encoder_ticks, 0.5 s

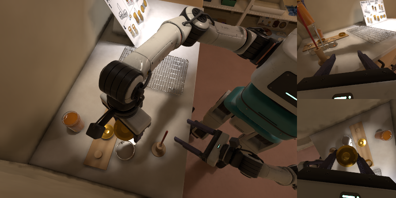R joints 117 31 -111 47 -70 99 12, 597 -334 1136, 3 -1 -100, 4 -100 1, 73. L joints 26 2 -46 102 -123 58 -32, 401 -212 967, 11 -92 -38, -99 -12 0, 92. Torso joints 390. Base. Camera 671 -191 1621, -36 -32 -88, -71 70 4
3374,2399,790,2586,1247,3177,2183,73,2349,2074,1530,3206,644,2703,1682,92,390,0,0,2048

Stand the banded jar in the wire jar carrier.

3402,2421,805,2608,1248,3177,2160,64,2348,2075,1530,3205,644,2703,1681,92,390,0,0,2048
